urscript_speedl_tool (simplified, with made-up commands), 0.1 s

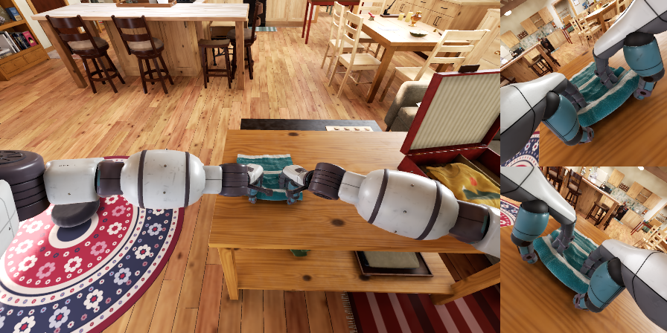R 139 636 498, -9 99 8, -22 -10 97, 51, tips 21 22 153, 30 94 155, 6 94 154. L 20 637 504, 9 99 8, -23 10 -97, 51, tips 21 -23 153, 30 -94 155, 6 -94 154. Base. Head 0 45. Camera 1449, 0 71 71, 100 0 0

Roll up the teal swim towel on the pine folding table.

right: speedl(in_tool([0.000, -0.001, 0.016, 0.00, 0.00, 0.00]), a=5)
right: rq_move(145)
right: set_thumb([0.000, 0.000, 0.000])
right: set_index([0.000, 0.000, 0.000])
right: set_middle([0.000, 0.000, 0.000])
left: speedl(in_tool([-0.001, 0.002, 0.021, 0.00, 0.00, 0.00]), a=5)
left: rq_move(147)
left: set_thumb([0.000, 0.000, 0.000])
left: set_index([0.000, 0.000, 0.000])
left: set_middle([0.000, 0.000, 0.000])
set_base([0.000, 0.000, 0.00])
set_head([0.00, 0.00])
